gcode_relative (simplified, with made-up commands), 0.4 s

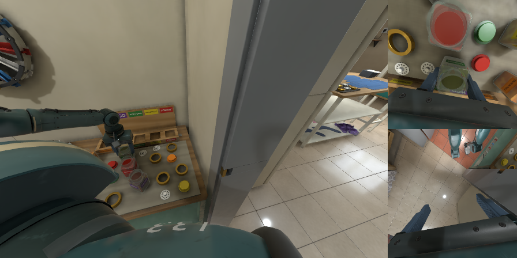R 349 -229 1291, 0 0 -100, 0 100 0, 110. L 314 543 884, -1 0 -100, -67 74 1, 58. Base. Head 29 40. Camera 104 41 1392, 67 36 -65, 48 -88 0

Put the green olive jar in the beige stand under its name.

T2 G91 G1 X21.8 Y7.0 Z31.2 A0.0 B0.0 C0.0 S48.1
